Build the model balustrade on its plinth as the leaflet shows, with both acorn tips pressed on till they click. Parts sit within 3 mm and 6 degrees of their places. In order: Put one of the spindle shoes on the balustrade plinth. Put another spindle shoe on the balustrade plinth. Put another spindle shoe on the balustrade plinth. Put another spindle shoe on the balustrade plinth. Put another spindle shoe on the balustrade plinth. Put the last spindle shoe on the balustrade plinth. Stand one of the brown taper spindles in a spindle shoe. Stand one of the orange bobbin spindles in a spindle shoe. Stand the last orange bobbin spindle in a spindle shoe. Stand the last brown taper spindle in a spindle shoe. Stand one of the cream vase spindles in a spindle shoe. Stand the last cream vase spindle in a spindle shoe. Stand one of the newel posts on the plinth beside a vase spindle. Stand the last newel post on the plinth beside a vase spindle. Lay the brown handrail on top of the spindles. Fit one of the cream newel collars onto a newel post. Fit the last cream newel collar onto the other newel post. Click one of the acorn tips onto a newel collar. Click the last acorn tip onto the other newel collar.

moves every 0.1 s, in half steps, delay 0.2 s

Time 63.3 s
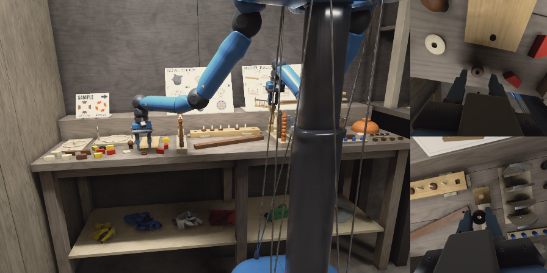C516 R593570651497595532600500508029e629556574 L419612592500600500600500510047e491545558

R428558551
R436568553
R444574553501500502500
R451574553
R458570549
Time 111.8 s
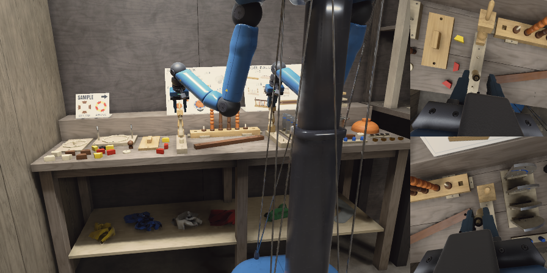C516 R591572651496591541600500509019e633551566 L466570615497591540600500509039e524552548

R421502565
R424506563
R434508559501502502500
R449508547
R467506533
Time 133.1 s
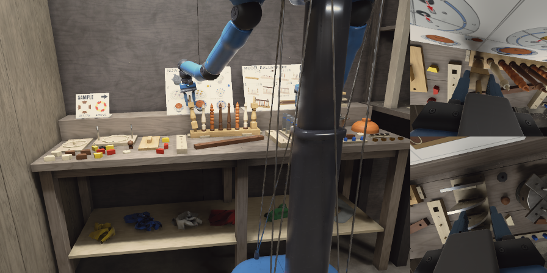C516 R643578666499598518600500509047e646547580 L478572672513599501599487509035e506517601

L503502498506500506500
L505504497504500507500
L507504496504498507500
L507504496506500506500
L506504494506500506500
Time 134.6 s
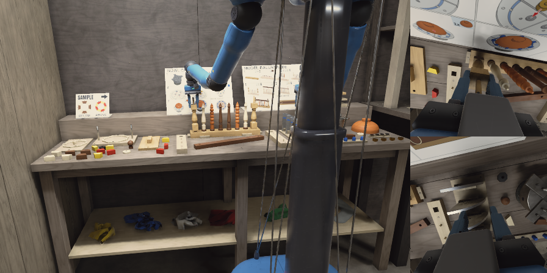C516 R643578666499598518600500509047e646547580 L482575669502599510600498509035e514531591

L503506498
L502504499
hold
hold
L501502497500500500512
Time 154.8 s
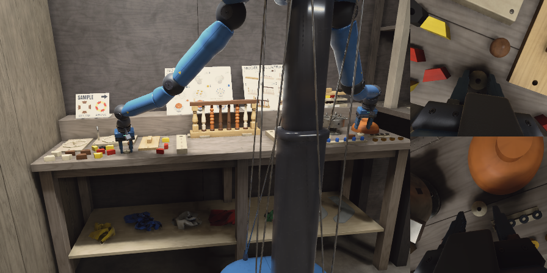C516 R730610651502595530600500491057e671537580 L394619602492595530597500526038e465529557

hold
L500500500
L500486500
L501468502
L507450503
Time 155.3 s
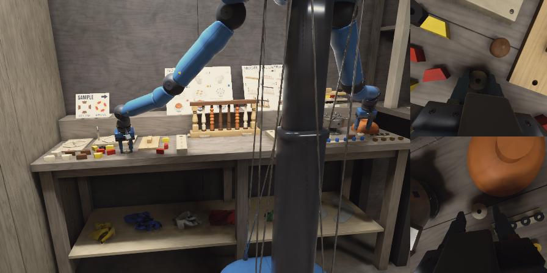C516 R729611652503595531600500491057e671537580 L394619602492595530597500526038e466529557

L515440509
L532432524500502500500
L550430541500504500500
L564434552499506498500
R500500500 L571440554501506497500
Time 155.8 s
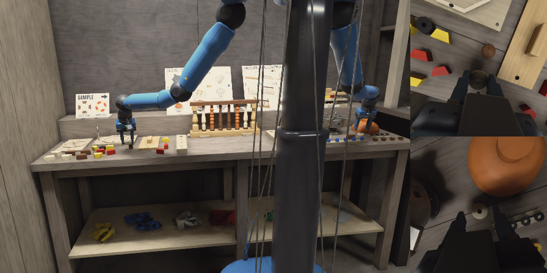C516 R729611652503595531600500491057e671537580 L397606604491595530597501526038e475537555

L573442558502506499500
L576444558
L577446557499504498500
L578450559499506498500
L577452560502506499500
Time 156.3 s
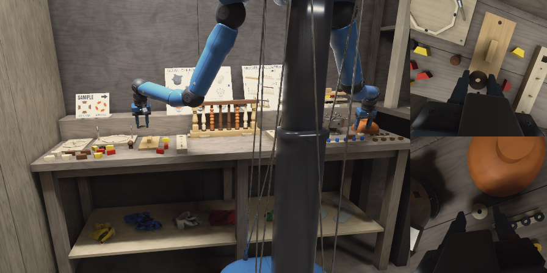C516 R729611652503595531600500491057e671537580 L416589619493595530598501522038e487543558

L578452559502506499500
L579454561
L579456561499504498500
L580456558499506498500
L580458558502506499500
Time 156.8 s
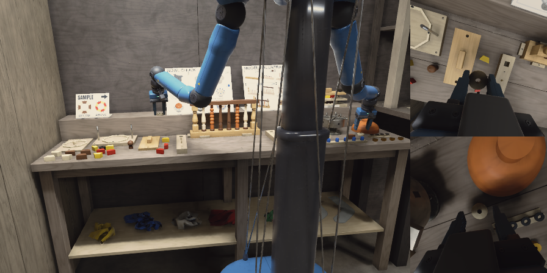C516 R729611652503595531600500491057e671537580 L438575635494595531598500517038e495544563

L581460560502504499500
L581462560500504500500
L582464561500506500500
L582470561
L579476561502504499500
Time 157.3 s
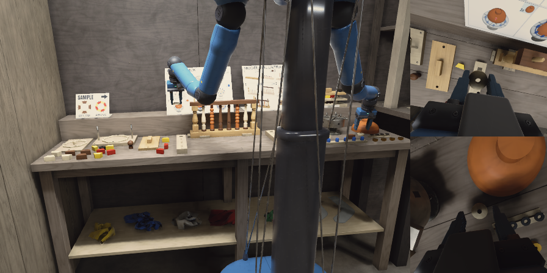C516 R729611652503595531600500491057e671537580 L460564651496595531599500513038e500543572

L574482557502504499500
L557490544500504500500
L538496530
L519498514
hold
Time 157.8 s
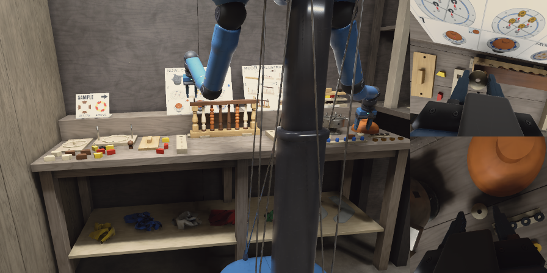C516 R729611652503595531600500491057e671537580 L481558667497595531600500509038e507539582

hold
L499500498
hold
hold
hold
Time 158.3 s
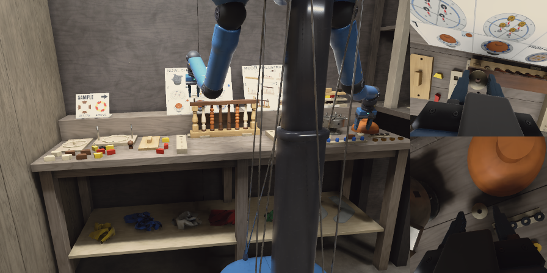C516 R729611652503595531600500491057e671537580 L483558669497595531600500509038e507538583

hold
L500502500
L502506499
L502508499
L502510499
L502510499
L500508500
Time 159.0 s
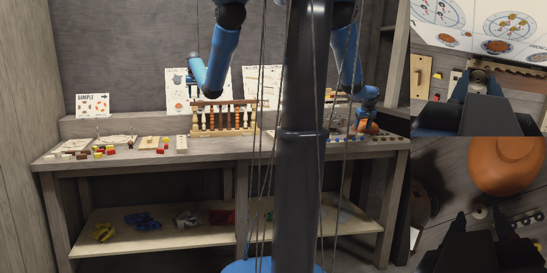C516 R729611652503595531600500491057e671537580 L483560669497595531600500509038e508538583

L500508500
L500510500
L499510498
L499508498
L500506500
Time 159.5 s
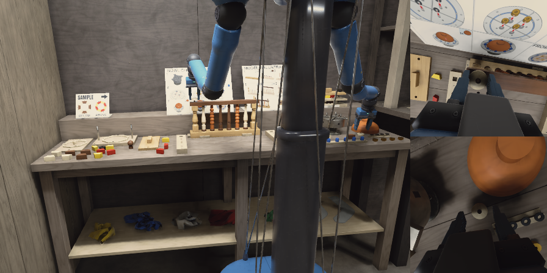C516 R729611652503595531600500491057e671537580 L483563669497595531600500509038e508539582

L500508500
L500508500
L500508500
L502506499
hold
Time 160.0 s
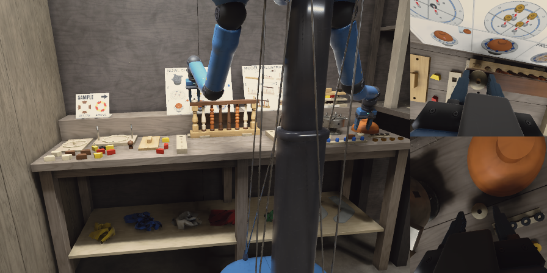C516 R729611652503595531600500491057e671537580 L483565669497595531600500509038e508540581

hold
L500502500
hold
L500502500500500500513
L499500498
hold
L500500500
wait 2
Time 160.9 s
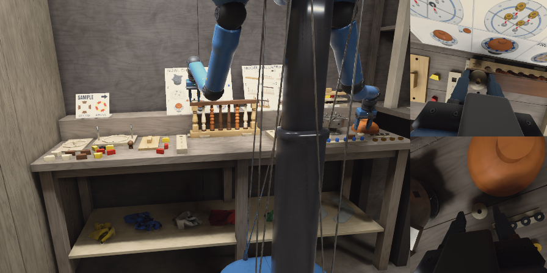C516 R729611652503595531600500491057e671537580 L483565669497595531600500509045e508540581

hold
hold
hold
R502510503 L499484498
R502520506500498500500 L495470496
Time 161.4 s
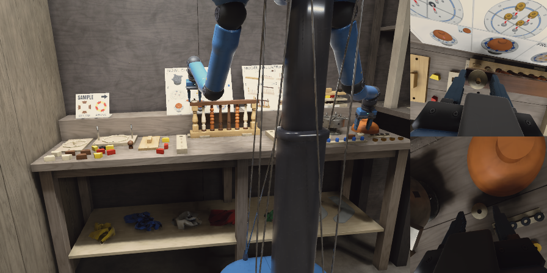C516 R729611652503595531600500491057e671537580 L483565669497595531600500509051e508540581

R502524506 L477464486502498499500
R499526503 L457468473503496501497
R500522500 L434484459504492502500
R499516498500500500460 L415502450504490502500
R499510498500500500460 L410518449504492502500
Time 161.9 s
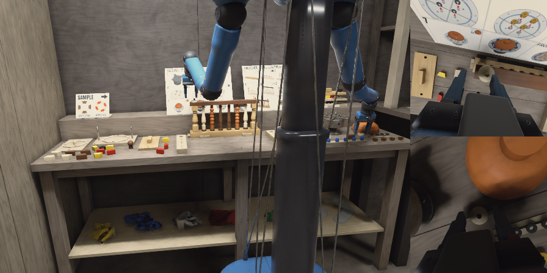C516 R730617653503595531600500492057e673534583 L477558665496594533599500511051e506539580

R500506500500500500460 L414530451506490501500
L416538454506490501500
R500504500500500500460 L417544456504490502500
R500504500500500500490 L420546456504490502500
R500504500500500500490 L420548456505490504500
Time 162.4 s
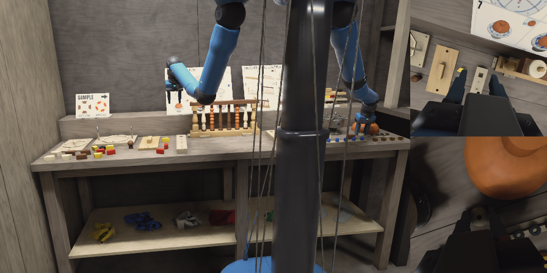C516 R730619653503595531600500491039e675532584 L453565651492593536598501520048e499543571

R500504500500500500490 L421548458507490503500
L422550457506490501500
L422552457504490502500
L424552459507490503500
L424552459507490503500
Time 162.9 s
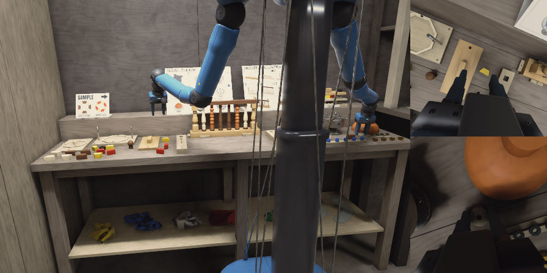C516 R730619653503595531600500492039e675532584 L430579639487591540596501529048e495545563

L424554459507490503500
L424554459506490501500
L424552459506492501500
L427550461505492504500
L434546464504492502500
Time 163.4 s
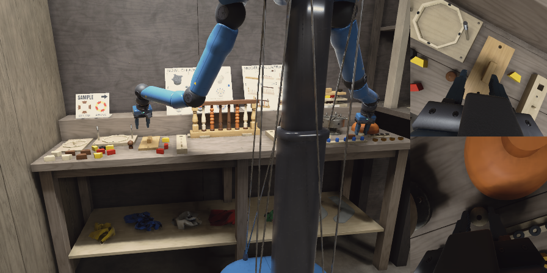C516 R730619653503595531600500492039e675532584 L409594627483588544593500538048e487543558

L449536473503494501500
L465522482
L483510492501498502500
hold
hold
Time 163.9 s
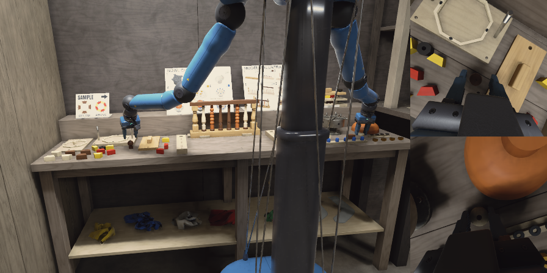C516 R730619653503595531600500492039e675532584 L395605620480587546591499542048e477538557

hold
hold
hold
L502498503
hold
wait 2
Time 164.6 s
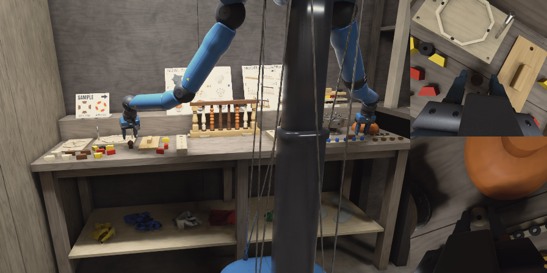C516 R730619653503595531600500492039e675532584 L395604620479586546591500542048e477538557

R499486498
R499468498
R498448501
R494434502
R481420503500498500500
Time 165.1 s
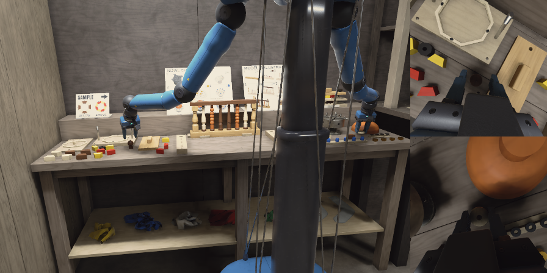C516 R730615653503595531600500492039e673534583 L395604620479587546591500542048e477538557

R463410505500496500500
R441416507
R424426511499496503500
R410440512
R404450514498496501500
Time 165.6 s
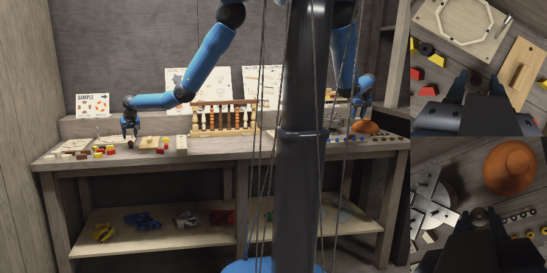C516 R720592654503595531600499493039e665541578 L395604620479587546591500542048e477538557

R400460514500496500500
R397466514501496502500
R395470515499496503500
R394472516498496501500
R394476516500496500500
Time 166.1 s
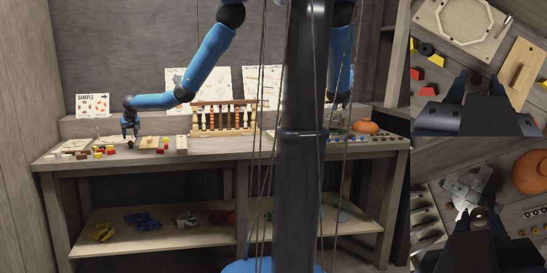C516 R693580658501595531600500496039e653546575 L395604620479587546591500542048e477538557

R394480516501496502500
R393480514501496502500
R393480514500496500500
R394480516498496501500
R395480515499496503500
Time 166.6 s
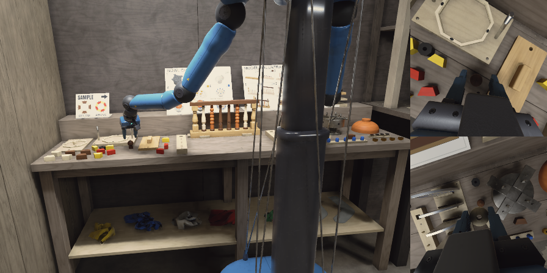C516 R664574662501595531600499500039e642549573 L395604620479587546591500542048e477538557

R395478515501496502500
R394478516
R395478518500496500500
R395478518
R395480515499496503500
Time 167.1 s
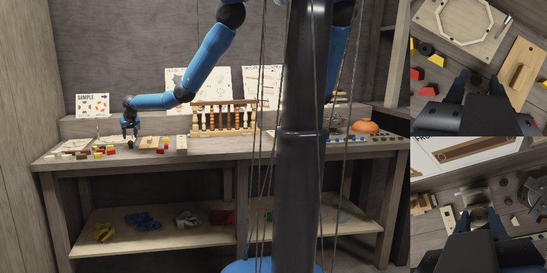C516 R634568666500595531600500503039e633548576 L395604620479587546591500542048e477538557

R397478517501496502500
R397476517500496500500
R395476518500496500500
R396478519
R396480519501496502500
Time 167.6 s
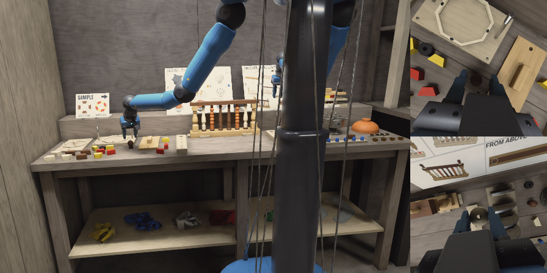C516 R605562671499595531600499506039e623545583 L395604620479587546591500542048e477538557

R400482519
R409488518
R429496515500498500500 L502500499
R452500510
R476502503
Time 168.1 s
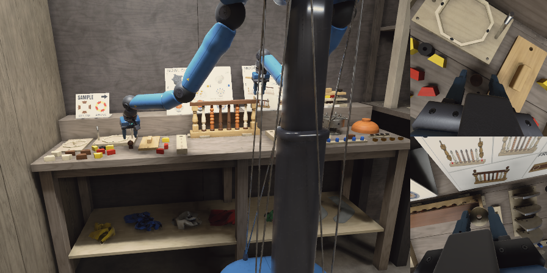C516 R578558676498595531600500508039e610537592 L395604620479587546591500542048e477538557

R494500502
hold
hold
hold
hold
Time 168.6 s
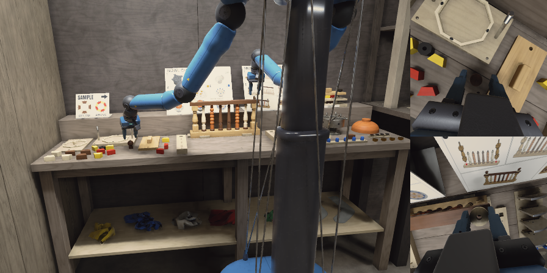C516 R574558677498595531600500509039e607535593 L395604620479587546591500542048e477538557

hold
R502500499
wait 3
R500502500
R500506500499500503500
R502510499
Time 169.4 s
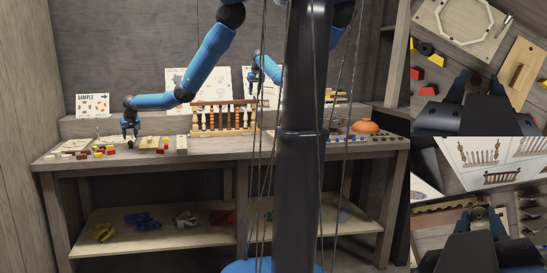C516 R574558677498595531600500509039e607535593 L395604620479587546591500542048e477538557

R502510499
R500510500
R500508500
R500510500
R500510500
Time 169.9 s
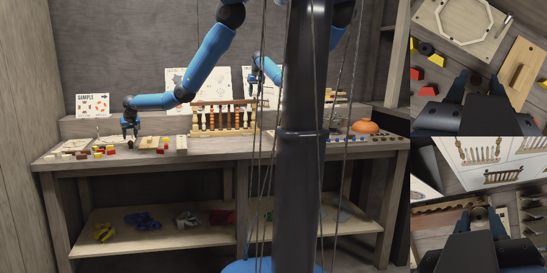C516 R574561677497595531600501509039e608536593 L395604620479587546591500542048e477538557

R502510499
R502510499
R500510500
R500510500
R499508498
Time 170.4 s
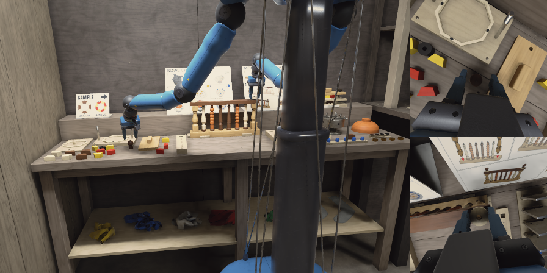C516 R574564677497595531600501509039e608537592 L395604620479587546591500542048e477538557

hold
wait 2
R502500499500500500513
R502498499
hold
hold
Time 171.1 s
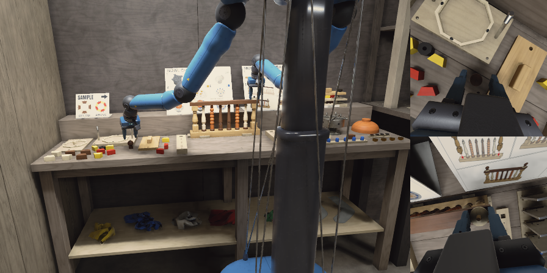C516 R574565677497595531600500509039e608537591 L395604620479587546591500542048e477538557

hold
hold
hold
R500482500 L499514498
R506468498500502500500 L499530498
R530464491500506500500 L499536498
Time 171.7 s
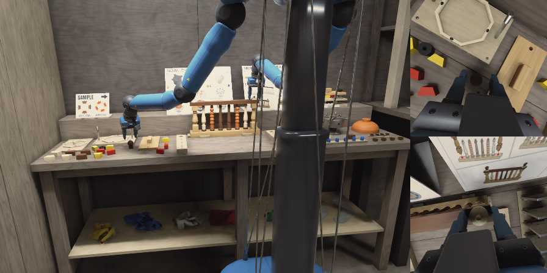C516 R574565677497595531600501509052e608537591 L395605620479586546591500542048e477538557

R557468482500510500497 L501538497
R583486478499516498500 L501532497
R599508477497522499500 L502522499498500501460
R602530482497524499500 L502512499498500501460
R598544487499524498500 L502506499500500500460
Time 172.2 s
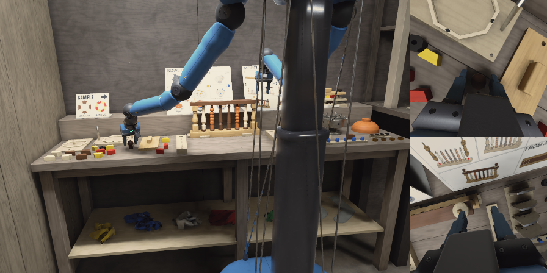C516 R588558673500595531600500499052e612539590 L394614620479587546591499542048e474535559

R595554489499524498500
R593558490499524498500
R592558491502524499500 L498500501500500500465
R589560490502524499500 L500500500
R589560490502524499500
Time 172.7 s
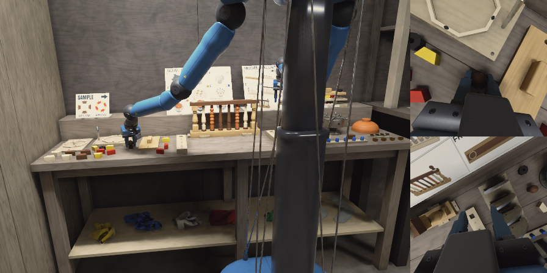C516 R615571670507595529597500476049e624546581 L395616620479587545591500542030e473534559

R591558489502524499500
R592558488501524497500
R592558488502524496500
R591556487503524498500
R591554487503522498500
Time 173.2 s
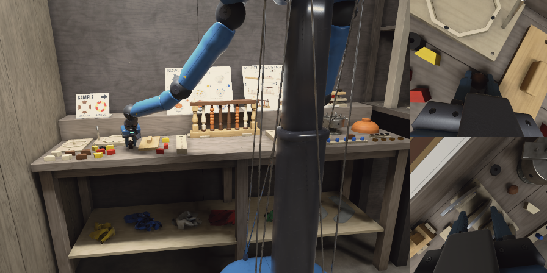C516 R640588667515595527589499455049e631549573 L395616619479587545591500542030e473534559

R588552486503520498500
R582546488503520498500
R565534489503514498500
R543522494502508499500
R521512496
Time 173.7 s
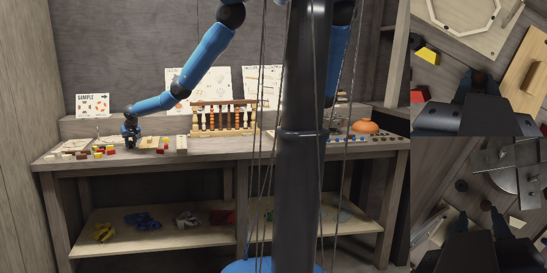C516 R664602663521594526578500438049e636551570 L395616619479587545591500542030e473534559

hold
hold
hold
hold
hold
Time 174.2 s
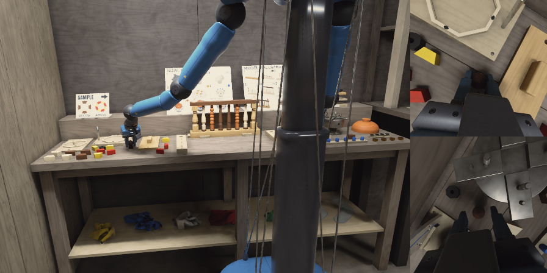C516 R668605663522594526577500436049e638551569 L395616620479587545591500542030e473534559

L499500498
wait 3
L500484500
L502464499
L507450503500502500500
L518442510
L538436523500504500500
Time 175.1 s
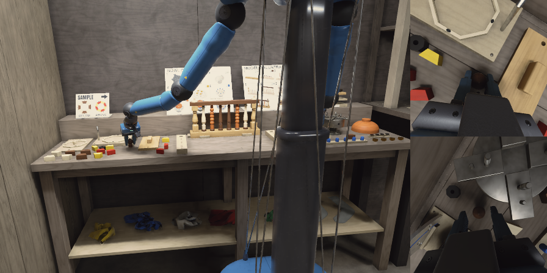C516 R668605663522594526577500436049e638551569 L395612619479587545591500542030e475536558

L560434535500508500500
L575436542500510500500
L580440546500510500500
L584444549499510498500
L584446549499512498500
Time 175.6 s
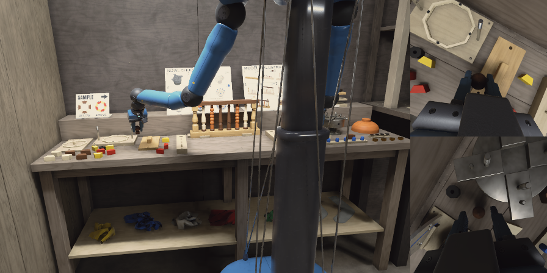C516 R668605663522594526577500436049e638551569 L407595626481587546593501538030e486543557

L585446547499512498500
L585446547502510499500
L586448549502510499500
L586448549500510500500
L586448549499512498500
